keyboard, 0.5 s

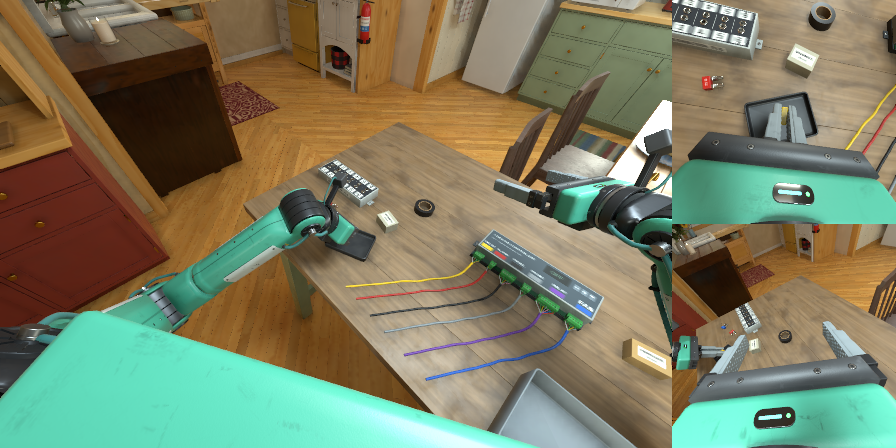R 353 320 371, -27 39 88, 96 5 27, 110. L 38 525 428, 49 75 44, 67 0 -75, 9. Camera 588, 0 76 64, 100 0 0

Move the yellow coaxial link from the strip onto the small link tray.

L> f26 x8
